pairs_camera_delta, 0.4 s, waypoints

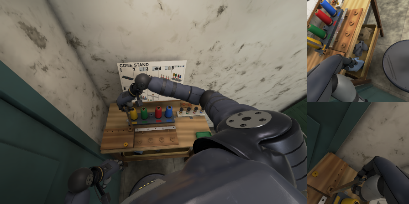R -150 47 653, 0 61 79, -100 6 -5, 0, tips 15 36 124, 16 59 125, 7 44 64, -10 41 57, -21 41 52. L -199 375 573, -14 78 61, -58 43 -69, 96, tips 15 12 123, 21 -106 124, 4 -106 125, -13 -107 122, -28 -104 102. Base. Head -33 52. Camera 823, 0 -61 -79

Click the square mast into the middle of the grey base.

R: position x=+54 y=-34 z=-3 rotation rx=-0.1 ry=+0.0 rz=+0.0 grip=+1 thumb thumb_x=+2 thumb_y=+10 thumb_z=-3 index index_x=+1 index_y=-9 index_z=-3 middle middle_x=+0 middle_y=+1 middle_z=-1 ring ring_x=-1 ring_y=+3 ring_z=-2 little little_x=+0 little_y=+0 little_z=+0 | L: position x=+0 y=+0 z=+0 | base forward=+0 left=+0 turn_left=+0.0 | head pan=+0.2 tilt=+0.0
